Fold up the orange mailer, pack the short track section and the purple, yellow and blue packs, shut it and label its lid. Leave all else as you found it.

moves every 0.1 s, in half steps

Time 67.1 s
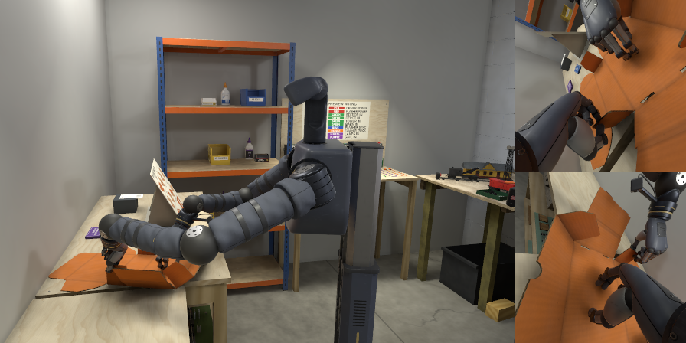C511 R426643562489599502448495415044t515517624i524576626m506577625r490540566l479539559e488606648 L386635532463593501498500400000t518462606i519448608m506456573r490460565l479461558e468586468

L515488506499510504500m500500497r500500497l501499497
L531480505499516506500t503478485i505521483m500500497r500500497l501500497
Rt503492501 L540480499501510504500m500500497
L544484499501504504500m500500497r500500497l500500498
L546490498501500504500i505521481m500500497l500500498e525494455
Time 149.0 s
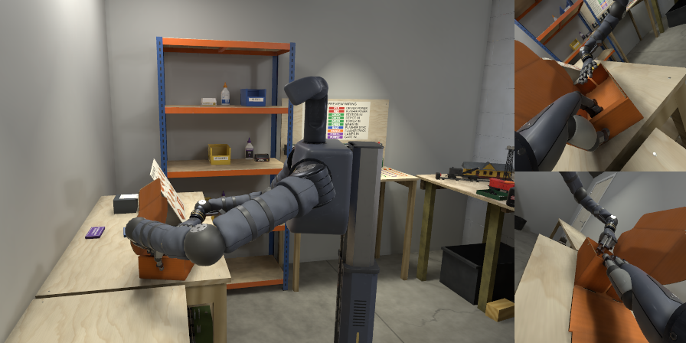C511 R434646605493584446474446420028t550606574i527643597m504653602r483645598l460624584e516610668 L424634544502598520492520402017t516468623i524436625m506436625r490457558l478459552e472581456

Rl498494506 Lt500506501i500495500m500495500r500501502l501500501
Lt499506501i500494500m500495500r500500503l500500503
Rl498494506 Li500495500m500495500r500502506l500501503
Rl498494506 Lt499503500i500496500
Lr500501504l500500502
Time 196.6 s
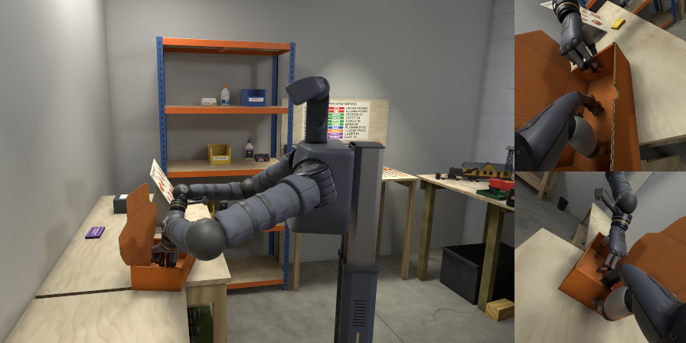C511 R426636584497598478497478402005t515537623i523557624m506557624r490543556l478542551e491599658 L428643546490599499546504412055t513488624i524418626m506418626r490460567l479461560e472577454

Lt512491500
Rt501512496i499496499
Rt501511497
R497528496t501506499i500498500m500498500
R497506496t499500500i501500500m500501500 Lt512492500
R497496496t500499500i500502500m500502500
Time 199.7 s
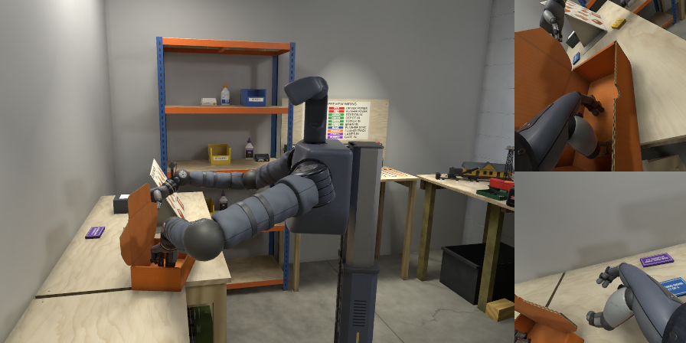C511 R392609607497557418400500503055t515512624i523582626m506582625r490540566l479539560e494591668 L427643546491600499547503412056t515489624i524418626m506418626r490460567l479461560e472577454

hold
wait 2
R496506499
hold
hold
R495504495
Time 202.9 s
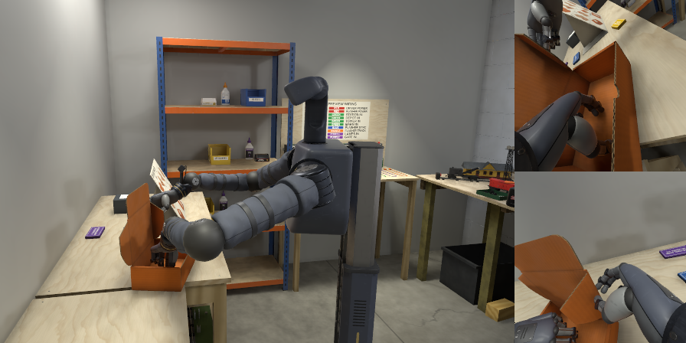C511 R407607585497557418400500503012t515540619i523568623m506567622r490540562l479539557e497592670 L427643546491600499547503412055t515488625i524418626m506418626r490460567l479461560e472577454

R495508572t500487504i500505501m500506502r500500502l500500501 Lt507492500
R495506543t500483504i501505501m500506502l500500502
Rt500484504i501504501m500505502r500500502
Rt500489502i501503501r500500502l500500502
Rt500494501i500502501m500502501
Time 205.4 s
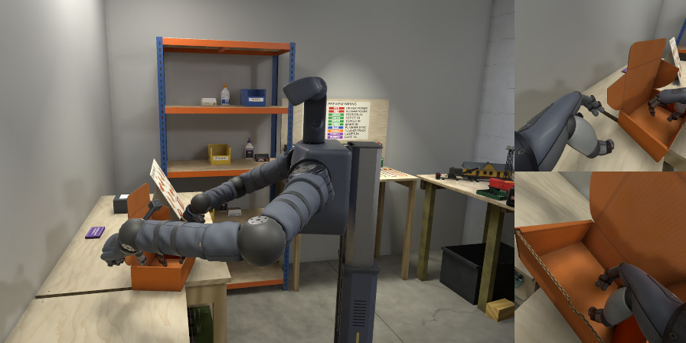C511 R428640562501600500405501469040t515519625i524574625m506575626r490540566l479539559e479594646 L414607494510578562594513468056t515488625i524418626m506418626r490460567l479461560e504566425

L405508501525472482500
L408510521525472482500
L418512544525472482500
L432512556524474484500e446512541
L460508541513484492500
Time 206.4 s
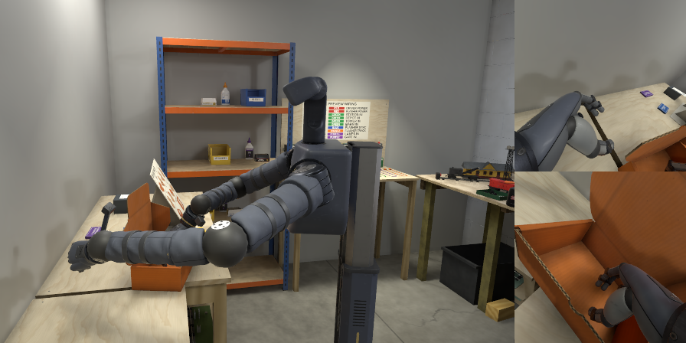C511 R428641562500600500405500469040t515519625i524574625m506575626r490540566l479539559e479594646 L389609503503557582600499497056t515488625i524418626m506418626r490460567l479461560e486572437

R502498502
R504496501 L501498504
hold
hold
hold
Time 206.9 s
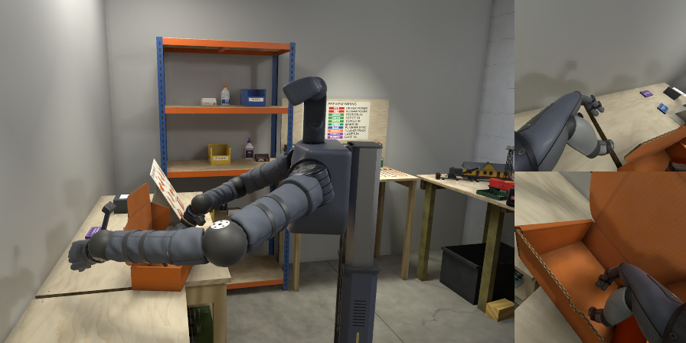C511 R429640562500600500405500469040t515519625i524574625m506575626r490540566l479539559e479594647 L389609504503557582600499497056t515488625i524418626m506418626r490460567l479461560e486572437

R500514500 L503506532
R500530500 L510510559
R500536502 L522508547
R500530502 L533504519
R503532504502500500500 L543502505
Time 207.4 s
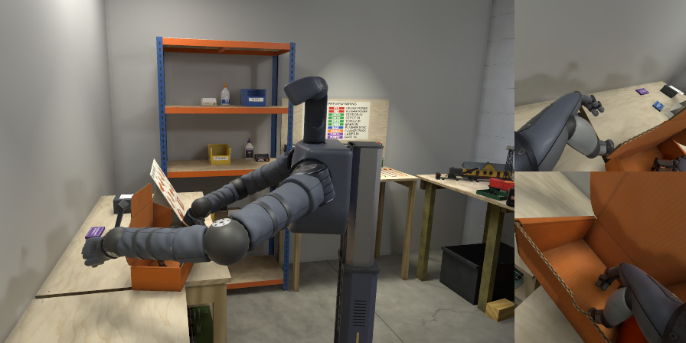C511 R428644562500600500405500468041t515518624i524574625m506574625r490540566l479539559e480596646 L395611513503557582600500497055t515488625i524418626m506418626r490460567l479461560e487571437

Rt500502500 L548502508
L542500520
L535496531
Rt501505500i500499500m500499500 L526494536t501503500e499472496
Rt501511499i500496500m500496499r500500498l500500498 L517492540t502501500m500501500e488470504
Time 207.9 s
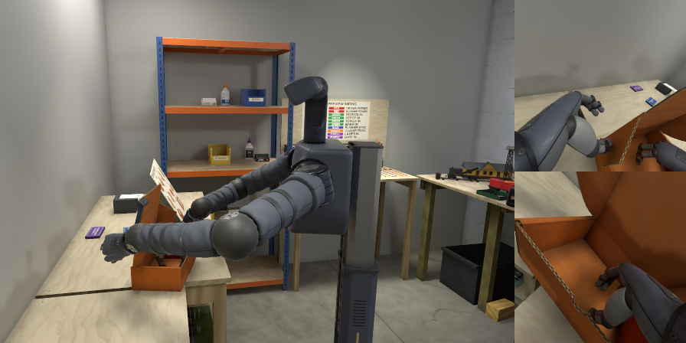C511 R428644562500600500405500468041t514518624i523574625m506574625r490540566l479539559e480596646 L405609519502557582600500497052t512485624i524418626m506418626r490460567l479461560e491566432

Rt502518497i499493499m500492498r500500497l501500497 L509490541t503503500i500502500m500502500e481468509
Ri499492499 L505490542t504499501i500504500m500505500e480470511
Rt502517497i500493499m500497499r500500497l501501497 L500492538t504495500i500503499m500503499r500500499l500500499
Rt502513499i500496500m500502501r500500497 L496494535t504483498i499508499m500508498r500500497l500500498
Rt502508499i501500500m500504501l500500498 L493498532t505470492i499515497m500514496l500500497
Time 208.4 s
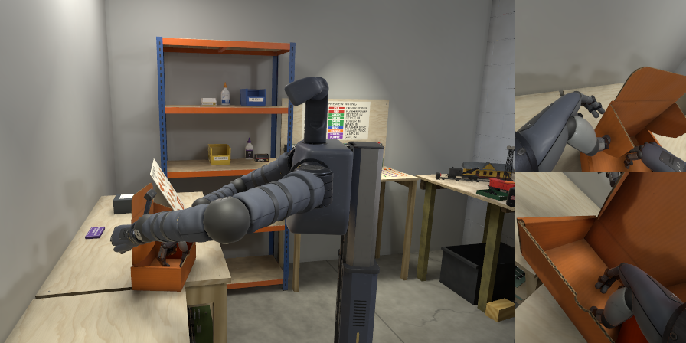C511 R429644562500600500405500468033t514521624i523569624m506568624r491540561l479540555e480596646 L408606528503557582600500497036t513475623i523424625m506425624r490460565l479461559e486559435

Rt502506500i500502500m500504501r500500497l500500498 L490500528t505467490i498517497m499517496r500500497l501500497
Rt501504500i500502501m500503501r499501498 L487502522t504473490i499516497m499515496r500500497l501499497
Rt501503500i500503501m500503501l500501499 L487502520t503483493i499512497r500500497
Rt501502501r499501501l500500501e508512499 L489502518t502484493i499514496m500513496r500500497l500500498e487498510
Ri501504501r500501502l500500502 L492500511t502489496i499509498m500508498l500500499e493504505
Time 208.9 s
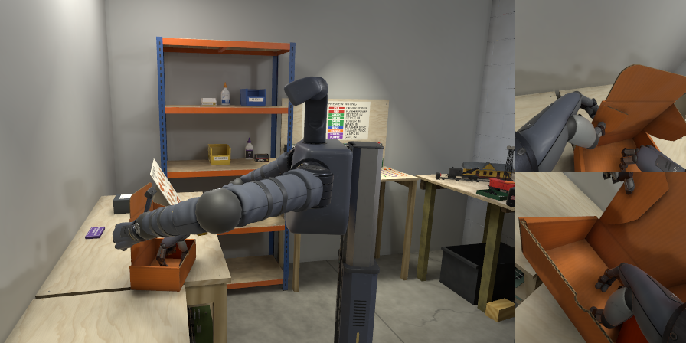C511 R428644562500600500405500468035t514520624i523569624m506571625r490541560l478540554e480596646 L406607533502557582600499497001t515454618i522439623m506439621r490461561l479461555e482555439

Rt501502501r500500503 L491502497t501497499i500502500m500502500r500500501
Ri501504501l501499502 L491504481t501501500i500497500m500497500l500500501
Rt502501500m500502500r500500502l501499502 L491506455t500502500i500495500m500496500
Rr500500502 L492508428t500503500i500495500m500495500
Rt501500500 L495510418t500504500i500495500m500495500
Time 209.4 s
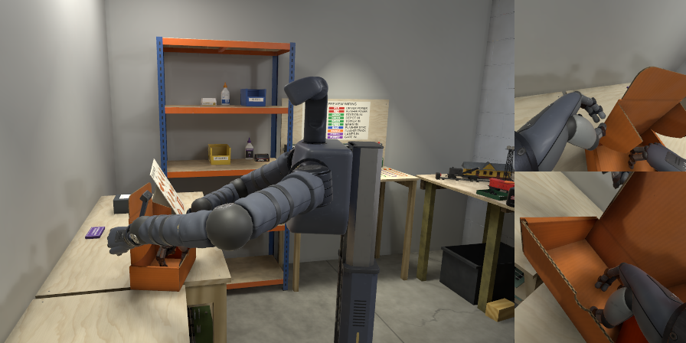C511 R429644562500600500405500468036t514520624i523570625m506573625r490541563l479539557e480596646 L406607522503557582600500497009t516458619i522434623m506434622r490461562l478461555e488562434

Rl500500501 L494508426t499516503i501492501m500492501r500500502l501500502
Rr500500501 L493506459t499519504i501493501m500493502l500500502
L494504487t499518504i501494502m500494503r500500502l501501502
Lt500512502i500496501r500500502l500500502
Lm501498501
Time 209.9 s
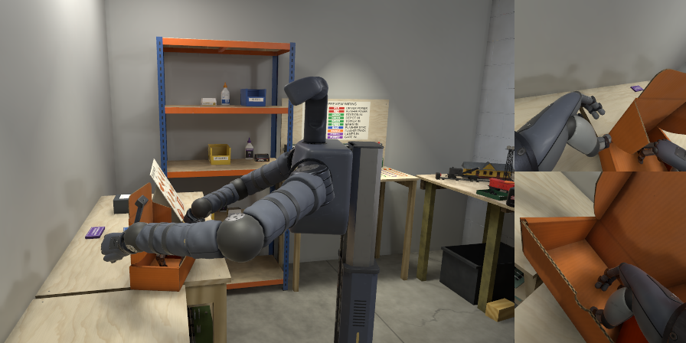C511 R429644562500600499405500468037t514520624i523570625m506573625r490541564l479539558e480596646 L406608514503557582600500497040t515480624i523425625m506425625r490461565l479461558e494566431

Li500499500r500499501
Rl500500501 Lt500502500l500500501
L492504499m500499500
L490506500
L490506500
hold
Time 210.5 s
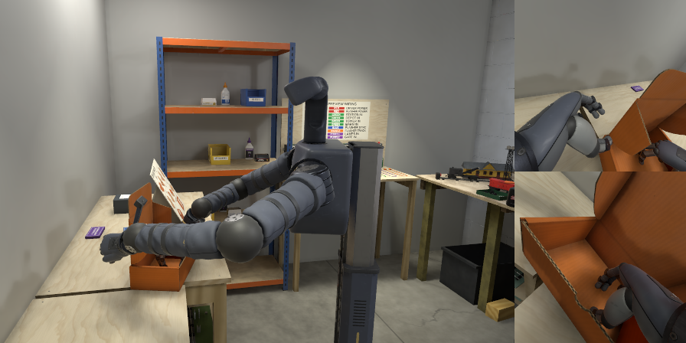C511 R428644562500600500405500468037t514520624i523570625m506573625r490541564l478539559e480596646 L405608514503557582600500497043t515482624i523424625m506424625r490460566l478461559e494567431

L494504499
hold
L498502498
R500510502 L524482486486500500500
R500486502e495486505 L557458466466502502500
R500450502 L580442455456502501500
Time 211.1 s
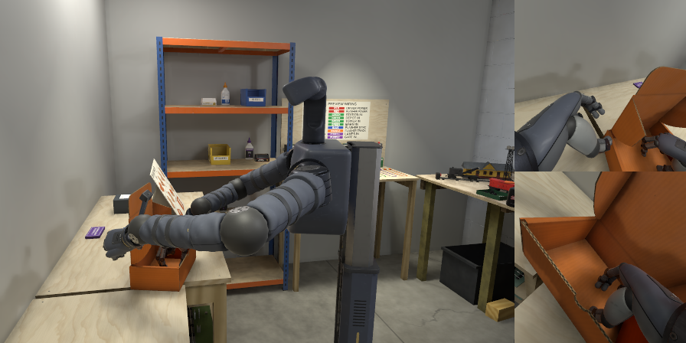C511 R428643562501600500405501468037t515521624i524572625m506574625r490541564l478539559e479595646 L411604510503567574600500496043t515482624i523424625m506424625r490460566l478461559e499559427

R502412502t500499501i500502500m500501501r500500502l501500501 L594434452452500502500
R517394495 L599432449450500502500
R539388488e475452498 L597434450450502502500
R556398505500498500500 L595436450449504500500
R564418546 L595436452447504501500
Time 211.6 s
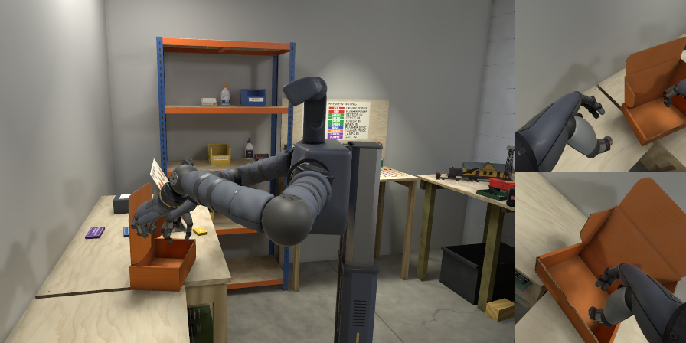C511 R436616561500600500405500468040t515520625i524574625m506575626r490541566l479539560e475584648 L436587495501593537600501496043t515482624i523424625m506424625r490460566l478461559e518553420

R567440584500498500500 L598436454447502501500
R564458607 L600436455447502501500
R558468616502498498500 L577452465459504499500
R554470619502496498500e599460611 L536478482479502497500
R550468618e617450608 L507496493
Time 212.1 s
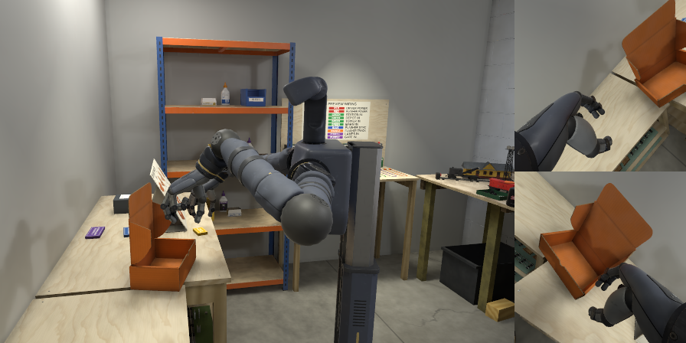C511 R452603589499600500406499466040t515520625i524574625m506575626r490541566l479539560e493575674 L457574484499600501600501495043t515482624i523424625m506424625r490460566l478461559e525552419

R546466618 L500502498
R544466622500498498500
R541464625
R544464622500498498500
R553464615
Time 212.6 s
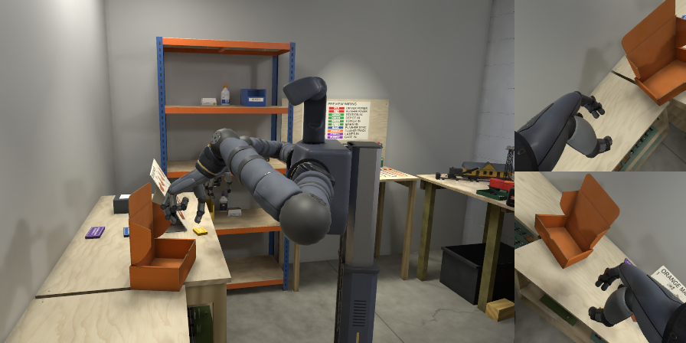C511 R465594622500600500407500464040t515520625i524574625m506575626r490541566l479539560e535559695 L457574484500600500600500495043t515482624i523424625m506424625r490460566l478461559e525552419

R557464612500498500500
R553464615e662440471
R537472591e609468472
R517488544
hold
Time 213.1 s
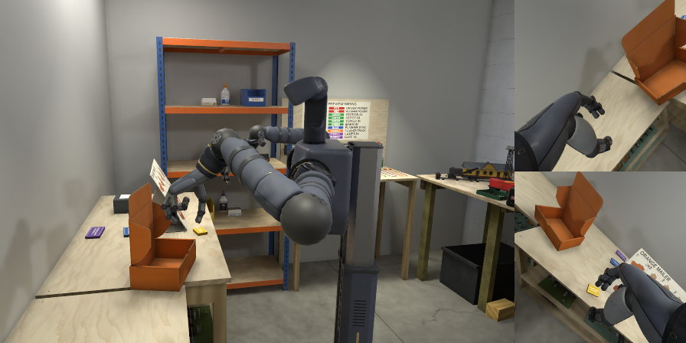C511 R476586647499600500407499463040t515520625i524574625m506575626r490541566l479539560e570545690 L457574483500600500600500495043t515482624i523424625m506424625r490460566l478461559e525552419

R496502501
hold
hold
hold
hold
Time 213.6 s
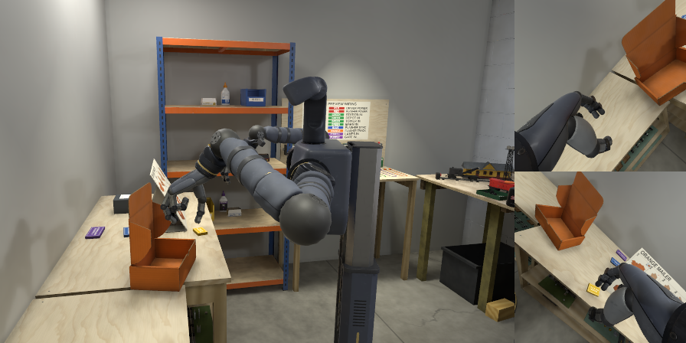C511 R476586647500600500407500463040t515520625i524574625m506575626r490541566l479539560e570545690 L457574483500600500600500495043t515482624i523424625m506424625r490460566l478461559e525552419

L502498500
L504496501
R502500498
hold
L502500500
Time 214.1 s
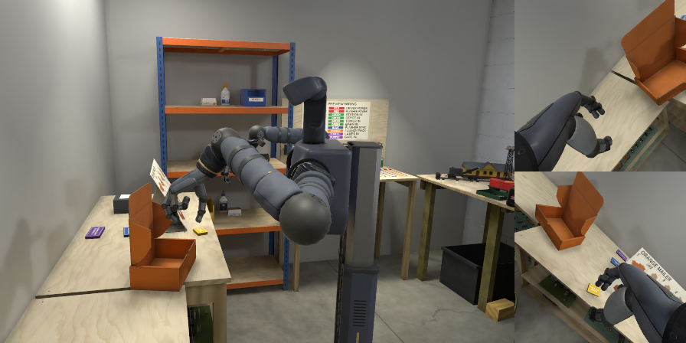C511 R476586646500600500407500463040t515520625i524574625m506575626r490541566l479539560e570545690 L458573484500600500600500495043t515482624i523424625m506424625r490460566l478461559e525552419

hold
hold
B500500495
B500500488
B500500479
R500500502 L498500502 B500500472
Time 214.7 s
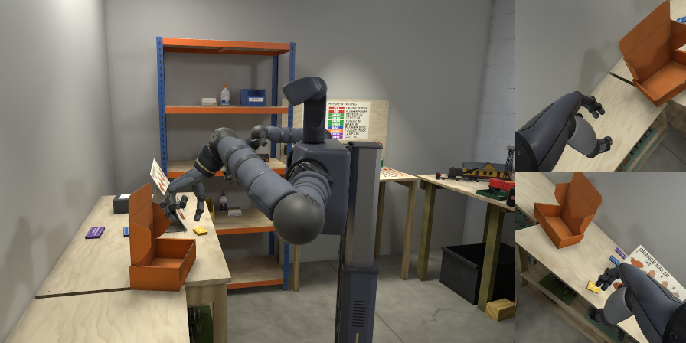C511 R479586649500600500406500467040t515520625i524574625m506575626r490541566l479539560e574545690 L455573487500600500600500491043t515482624i523424625m506424625r490460566l478461559e521552420

B500500464
R502500502 B500500458
R502500501 B500500451
B500500445
L501500502 B500500439
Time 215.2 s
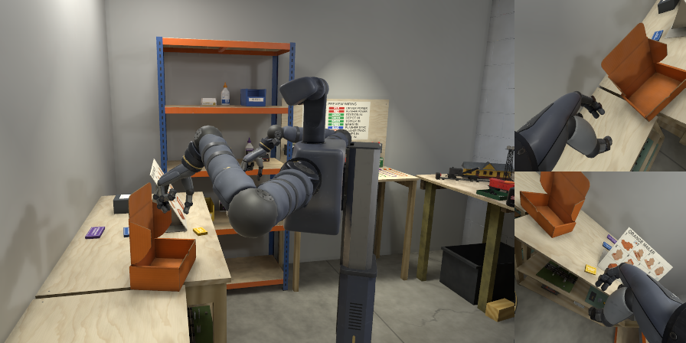C511 R496586661500600500401500483040t515520625i524574625m506575626r490541566l479539560e597545685 L445574505500600500597500474043t515482624i523424625m506424625r490460566l478461559e498552428

B500500434
R501500502 L499500503500502500500 B500500429
B500500426
B500500423
R502500499 B500500420
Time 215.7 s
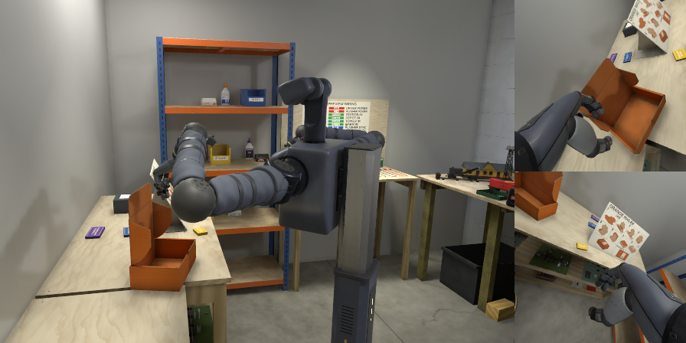C511 R527586674500600500401500510040t515520625i524574625m506575626r490541566l479539560e631545669 L436574538500600500586500448043t515482624i523424625m506424625r490460566l478461559e466552449

B500500418
B500500418
B500500418
B499500418
B499500420
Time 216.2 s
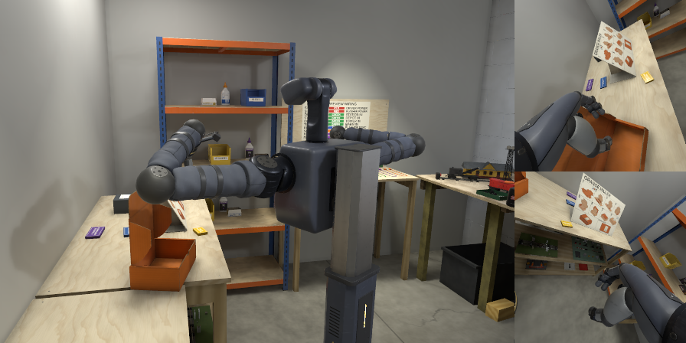C511 R566586678500600500409500541040t515520625i524574625m506575626r490541566l479539560e663545641 L436574577500600500566500424043t515482624i523424625m506424625r490460566l478461559e437552483

B500500422
B500500425
B500500429
B500500434
B500500439
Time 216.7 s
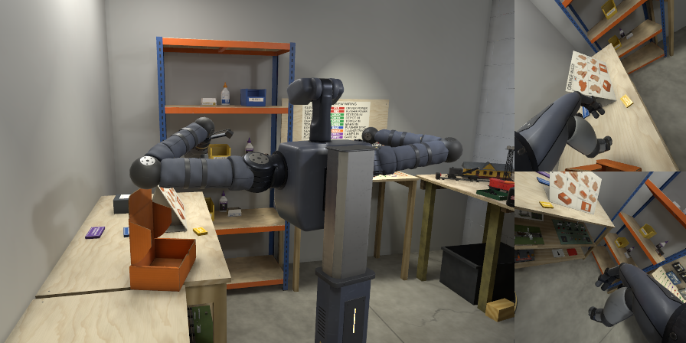C511 R600586671500600500424500564040t515520625i524574625m506575626r490541566l479539560e682545608 L447574610500600500542500409043t515482624i523424625m506424625r490460566l478461559e422552520

B500500444
L499500498 B500500451
B500500458
R498500502 B500500465
B500500471
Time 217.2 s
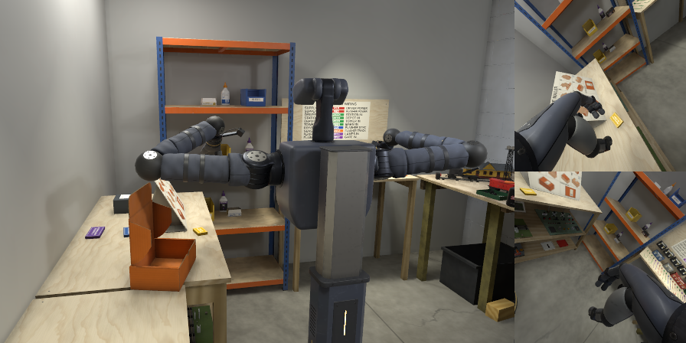C511 R620586662500600500436500577040t515520625i524574625m506575626r490541566l479539560e690545586 L459574629500600500525500403043t515482624i523424625m506424625r490460566l478461559e418552544

B500500479
B500500487
R498500500 L498500498500498500500
hold
hold
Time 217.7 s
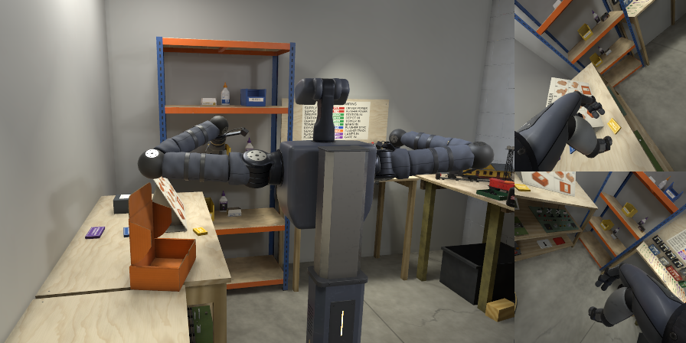C511 R624586659500600500440500580040t515520625i524574625m506575626r490541566l479539560e691545580 L462574633500600500522500402043t515482624i523424625m506424625r490460566l478461559e418552551

hold
hold
hold
B503500500
B508500500
B513500500
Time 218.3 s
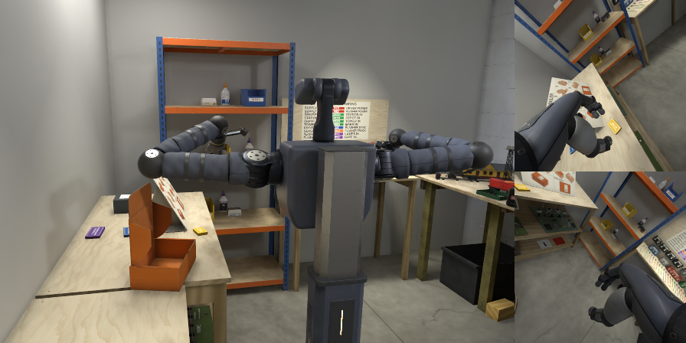C511 R624586660500600501440499580040t515520625i524574625m506575626r490541566l479539560e691545582 L462573634500600500522500402043t515482624i523424625m506424625r490460566l478461559e417552552

B519500500
B525500501
B530500501
B534500501
B539500501
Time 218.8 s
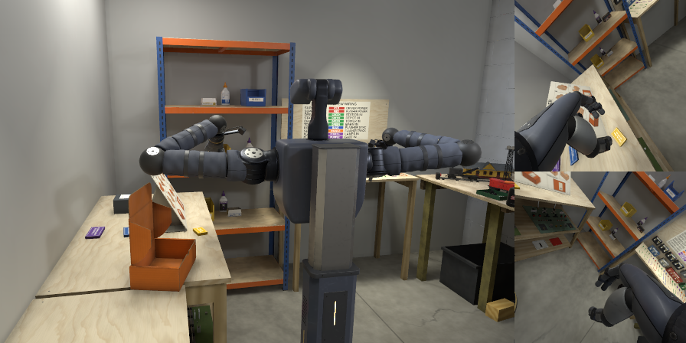C511 R621586674500600500440500580040t515520625i524574625m506575626r490541566l479539560e688545596 L459573648500600500522500402043t515482624i523424625m506424625r490460566l478461559e414552566

B544500501
B549500501
B553500501
B556500501
B559500501
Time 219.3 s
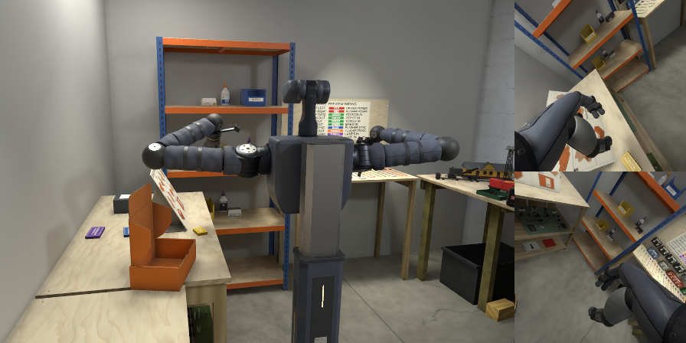C511 R614586702500600500439500580040t515520625i524574625m506575626r490541566l479539560e682545623 L452574675500600500522500402043t515482624i523424625m506424625r490460566l478461559e408552592

B563500501
B566500502
B568500502
B569500501
B571500501
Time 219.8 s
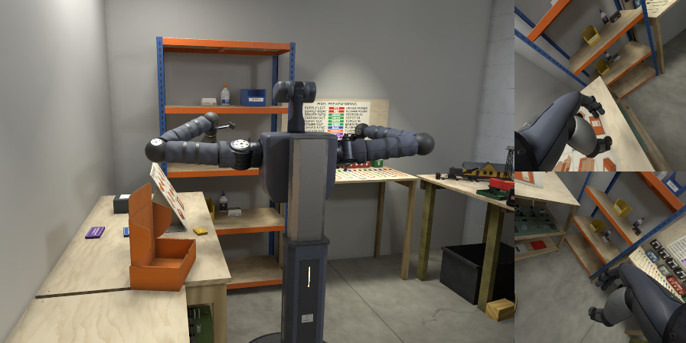C511 R606586738500600500439500579040t515520625i524574625m506575626r490541566l479539560e674545659 L444574710500600500522500403043t515482624i523424625m506424625r490460566l478461559e400552627

B572500501
B573500502
B574500502
B573500501
B572500501
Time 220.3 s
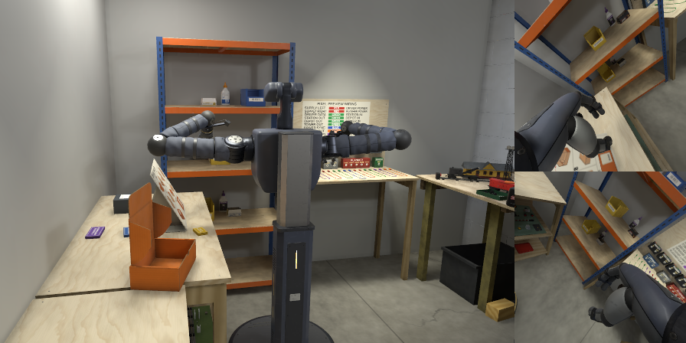C511 R596586777500600500439500579040t515520625i524574625m506575626r490541566l479539560e664545699 L434574749500600500523500403043t515482624i523424625m506424625r490460566l478461559e391552666

B571500501
B570500501
B569500501
B566500502
B563501502
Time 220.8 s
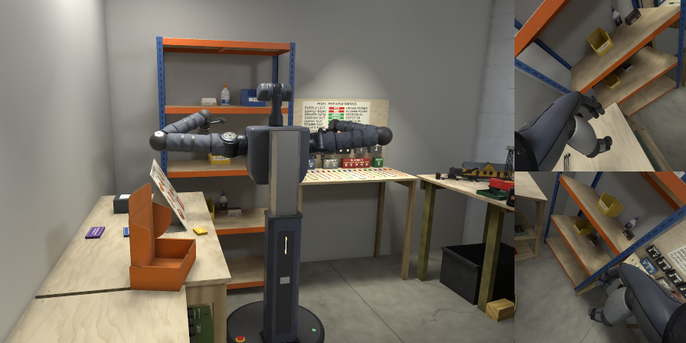C511 R587586815500600500438500579040t515520625i524574625m506575626r490541566l479539560e655545737 L425574786500600500523500403043t515482624i523424625m506424625r490460566l478461559e382552702

B560500501
B557500499
B553500500
B549500501
B545500501
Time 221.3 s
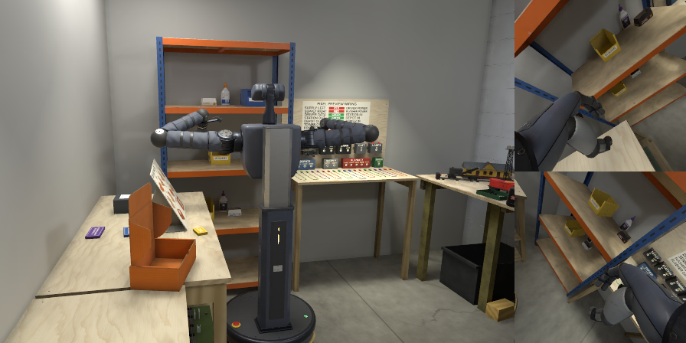C511 R579586845500600500438500579040t515520625i524574625m506575626r490541566l479539560e648545767 L418574815500600500524500403043t515482624i523424625m506424625r490460566l478461559e375552732

B540500501
B535500501
B531500500
B526500500
B520500500
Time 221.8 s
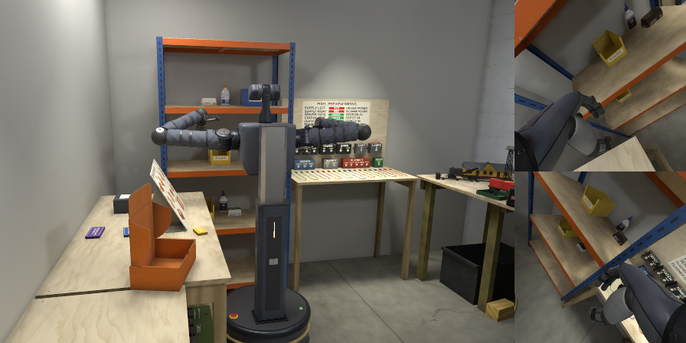C511 R575586863500600500438500578040t515520625i524574625m506575626r490541566l479539560e644545786 L413574833500600500524500403043t515482624i523424625m506424625r490460566l478461559e371552750

B514500500
B509500500
hold
hold
hold
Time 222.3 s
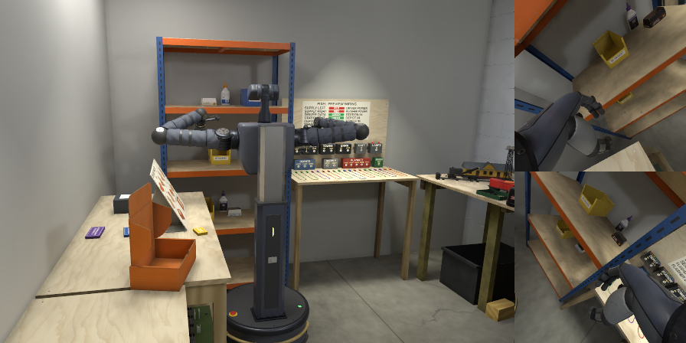C511 R573586867500600500438500578040t515520625i524574625m506575626r490541566l479539560e643545790 L412574837500600500524500403043t515482624i523424625m506424625r490460566l478461559e370552754

E507500
E526501
E555503
E588504
E617505
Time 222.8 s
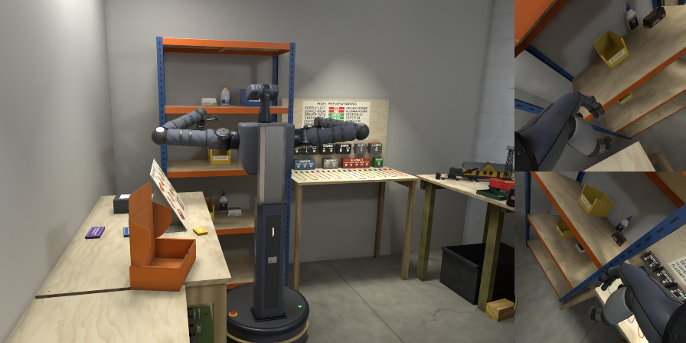C511 R574586867500600500438500578040t515520625i524574625m506575626r490541566l479539560e643545790 L412574837500600500524500403043t515482624i523424625m506424625r490460566l478461559e370552754

E638506
E650507
E653507
E645507
E627506
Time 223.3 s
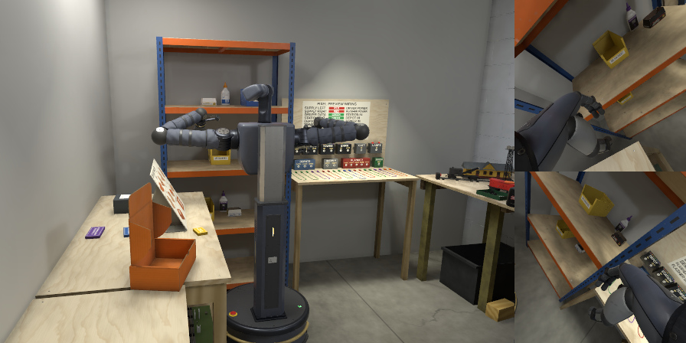C511 R574586867500600500438500578040t515520625i524574625m506575626r490541566l479539560e643545790 L412574837500600500524500403043t515482624i523424625m506424625r490460566l478461559e370552754

E600504
E566503
hold
hold
hold
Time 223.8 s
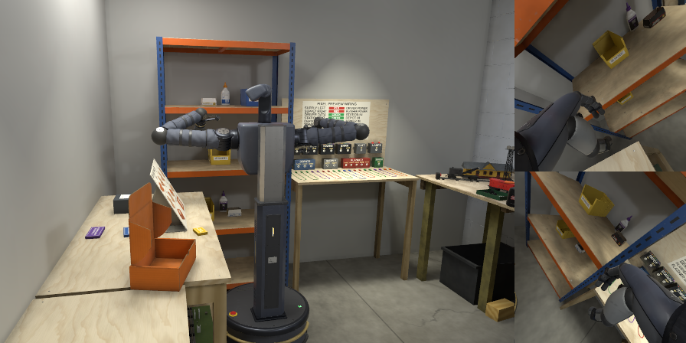C511 R574586867500600500438500578040t515520625i524574625m506575626r490541566l479539560e643545790 L412574837500600500524500403043t515482624i523424625m506424625r490460566l478461559e370552754

hold
hold
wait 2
R500496500 L500496500
R500482500e500484500 L500482500e500484500
R500466500e500466500 L500466500e500466500
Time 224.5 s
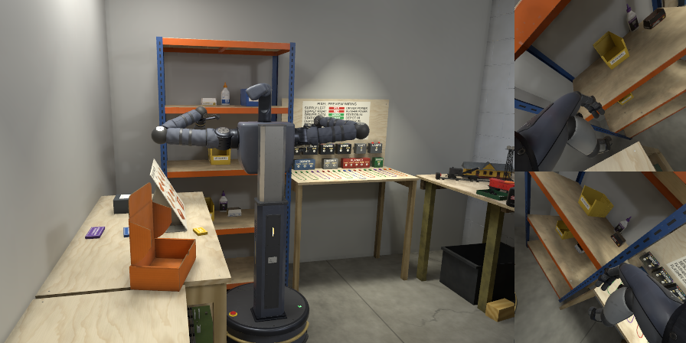C511 R574583867500600500438500578040t515520625i524574625m506575626r490541566l479539560e643544790 L412571837500600500524500403043t515482624i523424625m506424625r490460566l478461559e370551754

R500454500e500458502 L500454500e500456502
R500450498e500460502 L500450500e500456504
R500456500e500460500 L500454500e500458502
R500462500e500462500 L500462500e500462500
R500464500e500464500 L500464500e500464500
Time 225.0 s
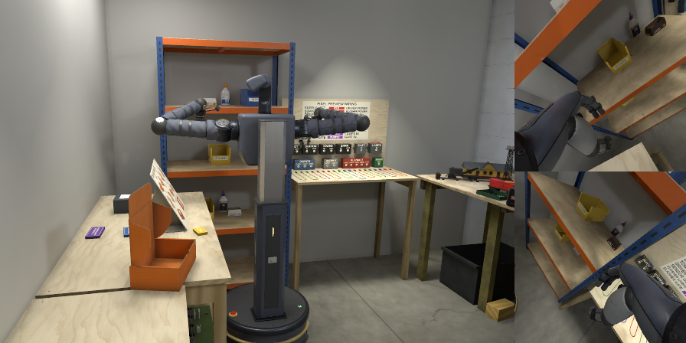C511 R574571867500600500438500578040t515520625i524574625m506575626r490541566l479539560e643533790 L412558837500600500524500403043t515482624i523424625m506424625r490460566l478461559e370539754

R500466500e500464500 L500468500e500466498
R500478500e500464498 L500480500e500470494
hold
hold
hold
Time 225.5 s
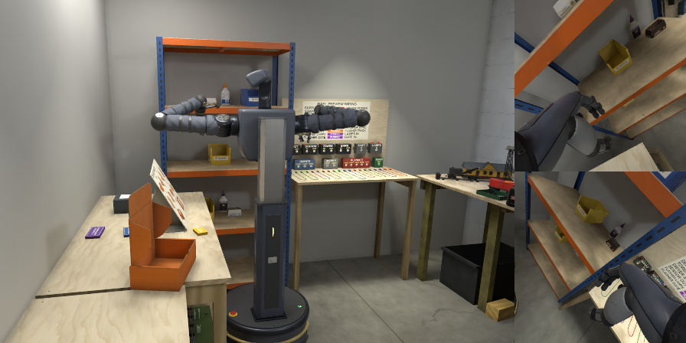C511 R574567867500600500438500578040t515520625i524574625m506575626r490541566l479539560e643526790 L412555837500600500524500403043t515482624i523424625m506424625r490460566l478461559e370533754

L500498500
hold
L477510486t500504500i500495500m500496500
L433532463
L401548446498488502500
L393554441494468504500i500499500
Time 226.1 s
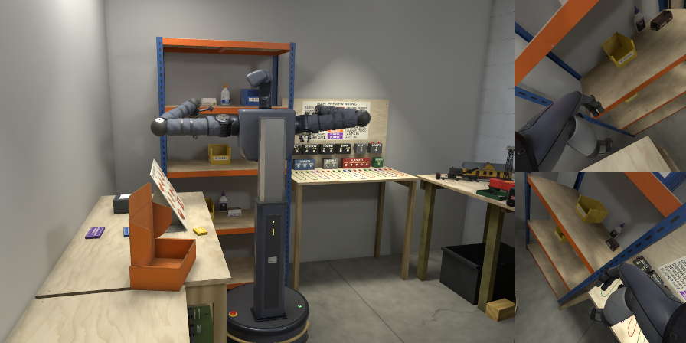C511 R574567867500600500438500578040t515520625i524574625m506575626r490541566l479539560e643527790 L400561831499600499527499404051t515486624i523420625m506420625r490460566l478461559e373540739

L395554442493456507500
L399554448491452509500
L401554448491450509500
L399556444491450509500e525510458
L397558442491450509500e519508468
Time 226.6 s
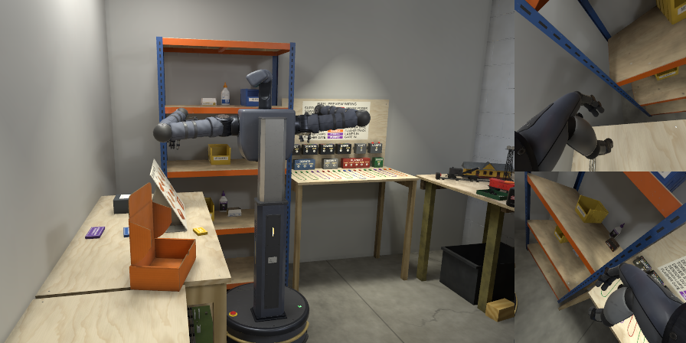C511 R574567867500600500438500578040t515520625i524574625m506575626r490541566l479539560e643527790 L371576815496599490566495425051t515486624i523420625m506420625r490460566l478461559e381545722

L399558442493450509500e516500475
L401562442493452509500e512496481
L405564442491452509500e504492496
L409566441491450509500e498496502
L413570439491450509500
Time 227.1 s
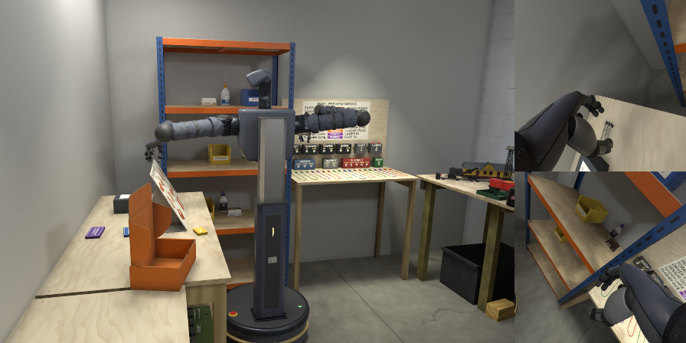C511 R574567867500600500438500578040t515520625i524574625m506575626r490541566l479539560e643526790 L345594797496598480593496463051t515486624i523420625m506420625r490460566l478461559e384544718

L417574437491450511500
L419578436491450511500
L423582436493450509500
L427584438493452509500e475500542
L437590437493460509500e477502542
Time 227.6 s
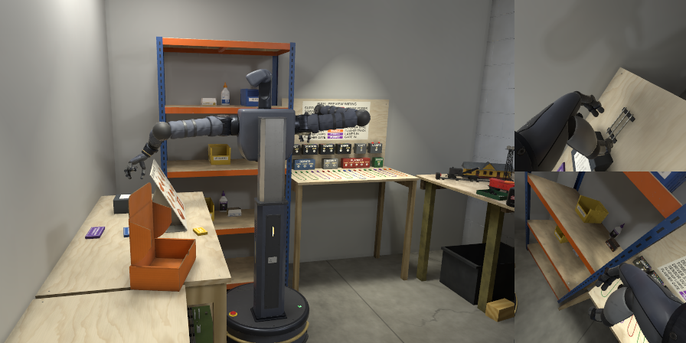C511 R574567867500600500438500578040t515520625i524574625m506575626r490541566l479539560e643526790 L323616779501596471600502509051t515486624i523420625m506420625r490460566l478461559e379543725

R500500500 L449598438495476506500e478494544
L468578452498488504500e483486534
L486536479e490490521
hold
hold
